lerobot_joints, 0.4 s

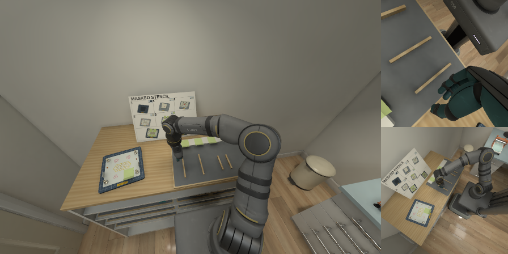R joints 37 34 75 107 146 -70 44, 429 141 109, 57 6 -82, -81 -9 -57, 20, tips 13 23 105, 18 56 105, 3 55 105. Torso joints 581. Base. Camera 21 145 659, 73 -13 -68, -17 -99 0
{"j1.pos": 37.0, "j2.pos": 33.7, "j3.pos": 75.1, "j4.pos": 106.7, "j5.pos": 145.9, "j6.pos": -69.7, "j7.pos": 43.7, "grip.pos": 24, "thumb_x.pos": 12.7, "thumb_y.pos": 23.1, "thumb_z.pos": 104.8, "index_x.pos": 17.9, "index_y.pos": 55.8, "index_z.pos": 105.1, "middle_x.pos": 2.9, "middle_y.pos": 55.0, "middle_z.pos": 105.3, "t1.pos": 581.1, "forward.pos": 0.0, "left.pos": 0.0, "turn_left.pos": 0.0}

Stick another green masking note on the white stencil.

{"j1.pos": 57.4, "j2.pos": 33.9, "j3.pos": 75.9, "j4.pos": 110.0, "j5.pos": 142.2, "j6.pos": -64.9, "j7.pos": 30.0, "grip.pos": 24, "thumb_x.pos": 12.8, "thumb_y.pos": 23.3, "thumb_z.pos": 103.9, "index_x.pos": 17.9, "index_y.pos": 55.9, "index_z.pos": 105.0, "middle_x.pos": 3.0, "middle_y.pos": 55.2, "middle_z.pos": 104.7, "t1.pos": 581.2, "forward.pos": 0.1, "left.pos": 0.2, "turn_left.pos": 0.0}
